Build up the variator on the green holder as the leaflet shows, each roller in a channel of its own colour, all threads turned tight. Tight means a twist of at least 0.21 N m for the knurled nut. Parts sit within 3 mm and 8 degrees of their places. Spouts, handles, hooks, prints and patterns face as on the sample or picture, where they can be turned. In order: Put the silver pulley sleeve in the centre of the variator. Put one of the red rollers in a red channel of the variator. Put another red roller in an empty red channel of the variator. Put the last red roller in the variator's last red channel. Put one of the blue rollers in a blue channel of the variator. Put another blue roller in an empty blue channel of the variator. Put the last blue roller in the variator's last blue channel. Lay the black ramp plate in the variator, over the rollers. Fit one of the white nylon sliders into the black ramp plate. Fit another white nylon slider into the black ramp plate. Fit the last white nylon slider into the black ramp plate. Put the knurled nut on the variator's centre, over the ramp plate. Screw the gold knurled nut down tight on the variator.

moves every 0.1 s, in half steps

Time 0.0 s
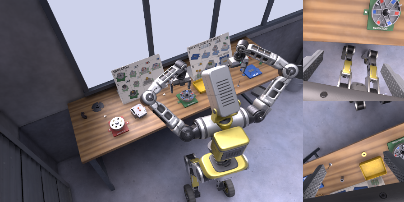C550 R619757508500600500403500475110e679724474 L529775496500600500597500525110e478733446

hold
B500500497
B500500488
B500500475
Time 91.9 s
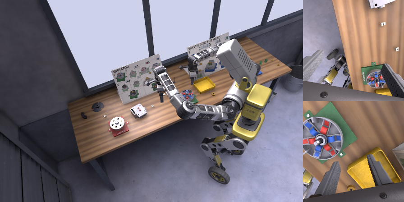C550 R556813552501600500497500600052e615770592 L497775487500600500498500600110e531740426

L501500497 B499500529
B498500537
L499500498 B498500545
R499500498 B498500552
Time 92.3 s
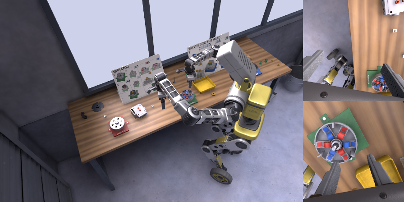C550 R550813542501600500486500599052e603770588 L497775471500600500487500599110e538740414

B498500559
B497500564
L502500499 B497500569
L502500499 B496500574
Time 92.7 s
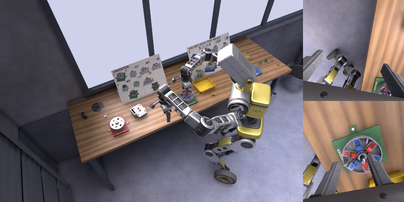C550 R540813524501600500468500595052e584770579 L503775444500600500468500595110e553740396

B496499578
R501500497 B497499580
B497500582
R500500500 L500500500 B497500583
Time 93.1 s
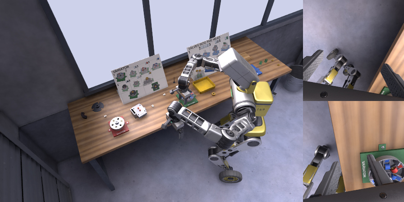C550 R534813498501600500446500584052e563770563 L516775412500600500447500585110e577740377

L501500497 B496500583
R501498502498498501500 B496500582
R500500500 B496500580
B497499577
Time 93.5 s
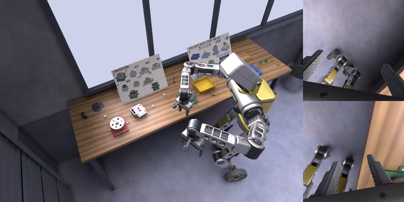C550 R534813472500600500426500568052e547770542 L538775383500600500427500569110e605740365

B497499573
B497500569
B497500564
L500500500 B498500558
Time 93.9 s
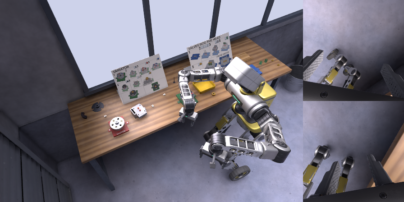C550 R539813449500600500414500551052e537770521 L562775364500600500415500552110e631740360

R499500503 B498500551
B498500544
L498500501 B498500537
B499500529
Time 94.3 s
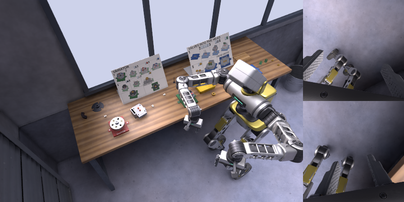C550 R545813436500600500408500538052e533770506 L579775355500600500408500540110e648740360

R498500501500502500500 B499500520
L498500501 B499500511
B501500504
L498500501 B506500500
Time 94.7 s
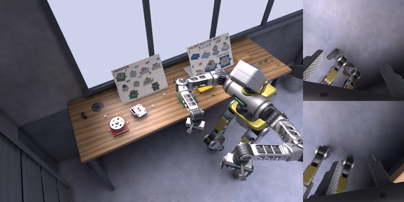C550 R547813432500600500406500535052e532770502 L584775352500600500407500536110e653740360

R498500501 B514500498
B523500498
B532500498
B539500498
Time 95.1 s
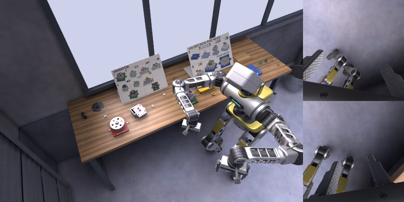C550 R539813428500600500407500536052e525770498 L576775348500600500407500537110e645740356

R499502498 B546500497
B552500497
B558500496
B562500496
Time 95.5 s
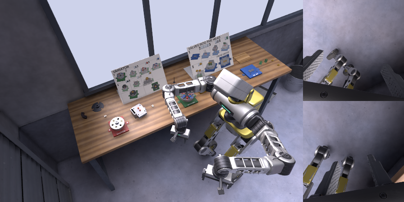C550 R520813418500600500407500537052e506770488 L556775337500600500407500538110e625740344

B566499496
B568499496
B570500495
B571500495
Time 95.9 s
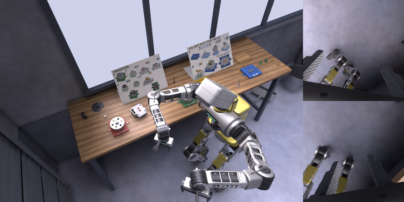C550 R497813406500600500407500538052e481770474 L532775325500600500408500539110e598740329

B571500495
B569499495
B567500496
B563500496
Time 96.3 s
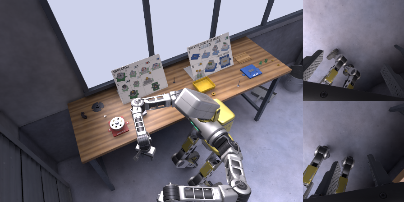C550 R467813391500600500408500539052e455770461 L500775309500600500408500540110e570740314

B559500496
B554500496
B548500497
B541500498
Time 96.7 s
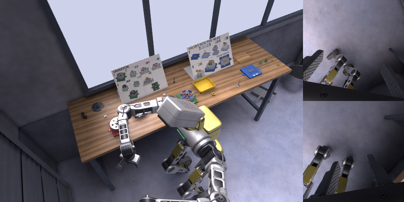C550 R445813380500600500408500540052e435770451 L478776298500600500409500541110e548740303

B534500498
B526500498
B518500498
B509500499
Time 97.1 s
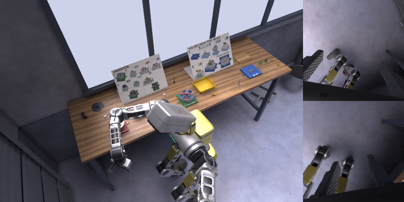C550 R435813375500600500409500541052e424770446 L467776293500600500409500542110e536740297

B505500497
B508499488
B516499475
R496502500 L494502501 B524499461
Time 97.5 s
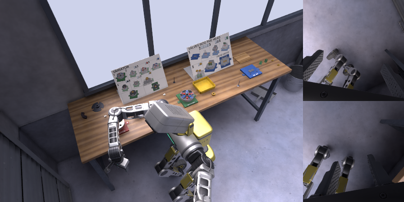C550 R430813377500600500410500544052e422770448 L459775294500600500411500545110e529740295

B532499449
R498500501 B539498439
B543498432
L497500502 B546497427
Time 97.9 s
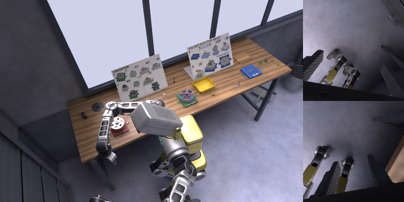C550 R413813388500600500418500557052e415770461 L430775301500600500418500558110e493740292

R501500502 B547497425
B547497425
B545497428
B542497433
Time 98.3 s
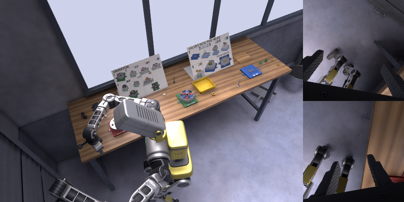C550 R388813411500600500435500576052e409770479 L383775323500600500435500576110e447740297

B537497440
B531498450
B523499462
L502500496 B515500475
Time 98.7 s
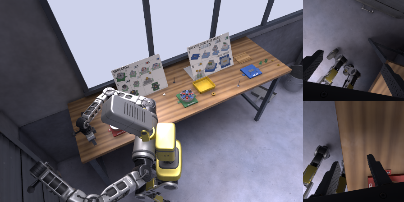C550 R377813428500600500447500585052e407770492 L357775342500600500448500585110e417740306

B507500489
R501498497 L502500496
hold
L502498499
